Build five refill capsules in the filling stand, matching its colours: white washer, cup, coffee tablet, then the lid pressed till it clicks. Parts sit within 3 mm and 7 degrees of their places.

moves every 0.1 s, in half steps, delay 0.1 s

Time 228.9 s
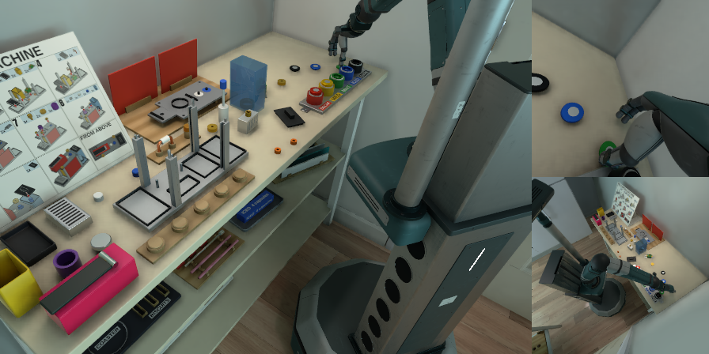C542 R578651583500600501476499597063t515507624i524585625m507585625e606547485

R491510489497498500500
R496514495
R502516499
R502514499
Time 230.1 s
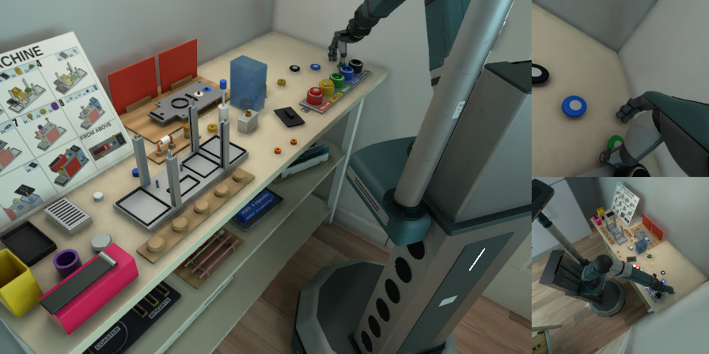C542 R581656586500600500478500598062t515508624i524585625m507585625e606550489

R514500522500504500500
R515500521
R514500519500504500500
R513500518
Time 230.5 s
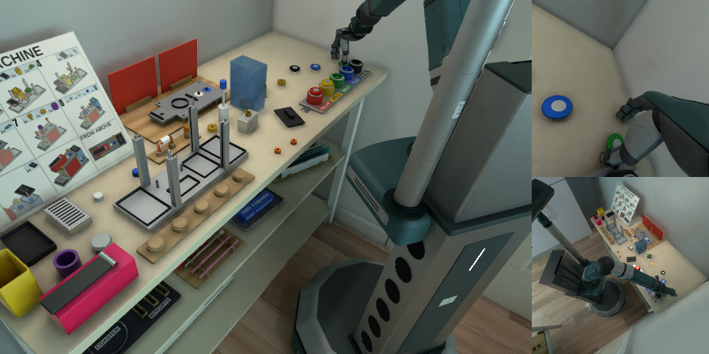C542 R583656589500600500480500598062t515508624i524585625m507585625e607552491

R508500512
hold
hold
R506498500t500501500
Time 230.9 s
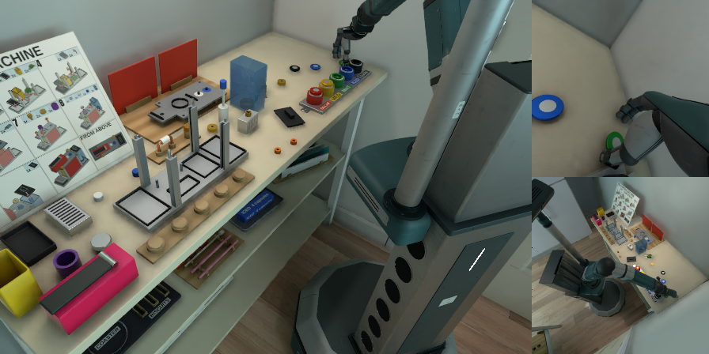C542 R584656591500600500481500598062t515508624i524585625m507585625e607553493

R510500502500502500500t500505500i500498500m500498500
R512500505i500495500m500495500
R512500505500502500500t500505500i500495500
R511500504500502500500t500504500i500495500m500495500
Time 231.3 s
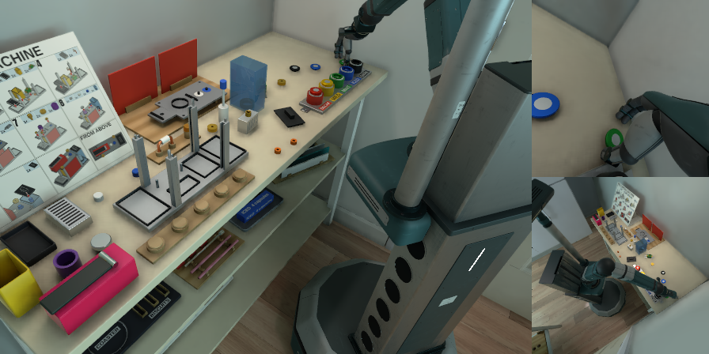C542 R586656592500600500482500598055t515512624i524582625m507582626e608553493

R508500503t500501500i500499500m500499500
R505500503t500505500i500498500m500497500
Rt500501500i500499500m500499500
Rt500505500i500497500m500497500
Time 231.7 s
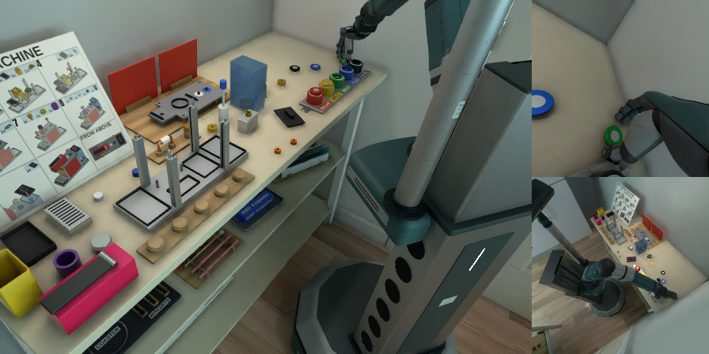C542 R588656593500600500483500598048t516516624i524579625m507578626e609553493

Rt500501500i500499500
Rt499500500i500499500m500499500
R500500500501500502500
R500502500t500504500i500495500m500495500
